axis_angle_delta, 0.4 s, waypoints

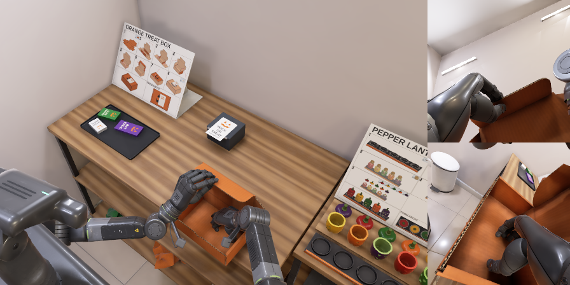R 492 -24 817, 2 0 -100, 11 99 0, 53, tips 15 12 124, 21 76 125, 4 85 125, -13 82 122, -27 85 109. L 518 41 1032, 95 -30 -7, -7 2 -100, 0, tips 16 -39 124, 22 -51 125, 6 -50 125, -13 -49 122, -29 -51 109. Base. Camera -27 -389 1958, 53 42 -74, 61 -79 -1

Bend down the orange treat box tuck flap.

right position: -0.4 -0.5 -1.5; rotation: -0.90 0.42 0.09 2.4; gripper: 5.7; thumb: 0.0 0.0 0.0; index: 0.0 0.6 0.1; middle: 0.0 0.2 0.2; little: 0.0 -0.1 0.0
left position: 0.0 0.0 -0.8; rotation: -0.17 -0.99 -0.01 6.0; thumb: 0.2 -3.3 -1.7; index: -0.3 2.0 -1.0; middle: 0.0 0.8 -0.4; ring: 0.1 0.8 -0.4; little: 0.1 0.3 -0.1
base: 0.0 0.0 0.0
